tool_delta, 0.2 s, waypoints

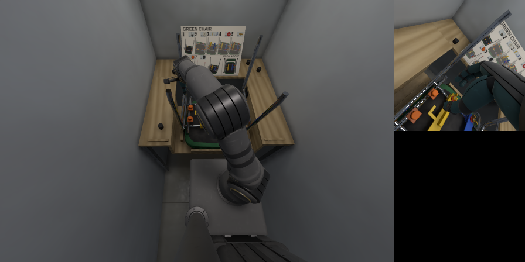R -65 511 524, 1 100 -8, -6 8 99, 43, tips 13 12 105, 20 67 106, 6 67 106. Base. Head 0 62. Camera 833, 0 88 47, 100 0 0

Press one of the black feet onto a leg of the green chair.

R565487469499495492501t500499500i500500500m500500500 B500500500
